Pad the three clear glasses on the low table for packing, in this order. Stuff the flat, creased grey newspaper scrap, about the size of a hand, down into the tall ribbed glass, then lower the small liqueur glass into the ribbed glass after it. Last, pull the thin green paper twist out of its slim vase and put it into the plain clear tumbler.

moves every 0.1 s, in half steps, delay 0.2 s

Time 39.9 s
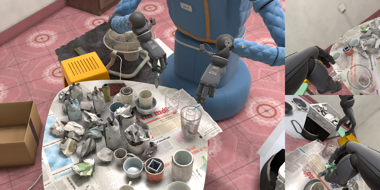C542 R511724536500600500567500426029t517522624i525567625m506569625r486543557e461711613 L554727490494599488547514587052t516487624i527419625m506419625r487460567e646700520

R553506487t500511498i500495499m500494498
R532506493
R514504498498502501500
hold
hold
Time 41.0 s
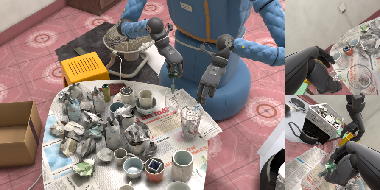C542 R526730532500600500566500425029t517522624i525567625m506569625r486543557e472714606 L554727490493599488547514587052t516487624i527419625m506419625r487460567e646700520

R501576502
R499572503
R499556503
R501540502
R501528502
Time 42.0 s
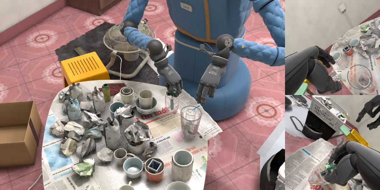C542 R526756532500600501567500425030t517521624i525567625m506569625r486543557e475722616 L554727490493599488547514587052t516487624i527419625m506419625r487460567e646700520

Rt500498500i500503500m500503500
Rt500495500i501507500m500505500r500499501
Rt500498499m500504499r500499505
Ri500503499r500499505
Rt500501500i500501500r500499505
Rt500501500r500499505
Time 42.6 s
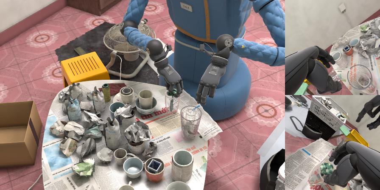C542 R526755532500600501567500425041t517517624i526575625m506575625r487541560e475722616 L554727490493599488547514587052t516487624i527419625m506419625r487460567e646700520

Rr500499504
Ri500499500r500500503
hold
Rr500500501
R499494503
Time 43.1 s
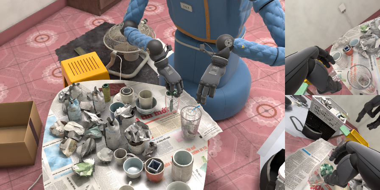C542 R526755532500600501567500425040t517518624i526575625m506575625r487540566e475722616 L554727490493599488547514587052t516487624i527419625m506419625r487460567e646700520

R499482503
R500466500
R501446502
R500428504t500497500i500503500m500502500
R498418516t500492500i501509500m500508500
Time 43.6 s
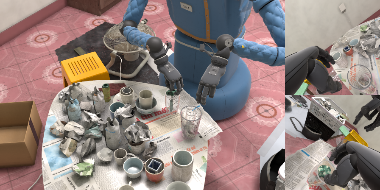C542 R526750532500600501566500425040t517518624i526575625m506575625r487540567e474721615 L554727490493599488547514587052t516487624i527419625m506419625r487460567e646700520

R495416530t500487500i501514500m500513500
R493432542t500483500i502516500m500516500
R494448544t500483500i502517500m500517500
R495466535t500484499i502516499m500518500
R497478523t500487498i501512498m500514500
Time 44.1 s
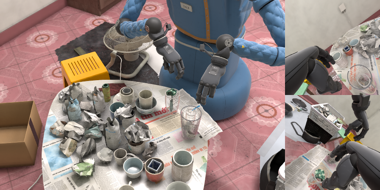C542 R525731539500600500566500425071t517503624i528591625m506591625r487540567e470717612 L554727490493599488547514587052t516487624i527419625m506419625r487460567e646700520

R496488512
hold
R501498502
hold
hold
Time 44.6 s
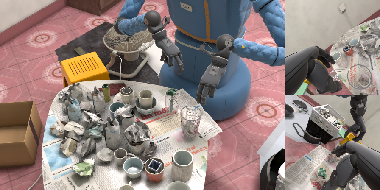C542 R524727543500600500566500425096t517487622i529603624m506607625r487540567e468716613 L554727490494599488547514587052t516487624i527419625m506419625r487460567e646700520

hold
hold
hold
hold
hold
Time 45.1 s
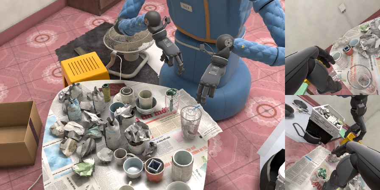C542 R524727543500600501566500425096t517487622i529603624m506607625r487540567e468716613 L554727490493599488547514587052t516487624i527419625m506419625r487460567e646700520

hold
hold
hold
hold
hold
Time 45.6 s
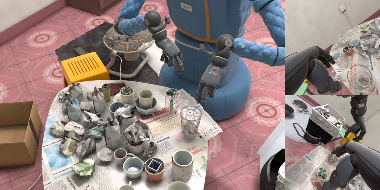C542 R524727543500600501566500425096t517487622i529603624m506607625r487540567e468716613 L554727490493599488547514587052t516487624i527419625m506419625r487460567e646700520

done
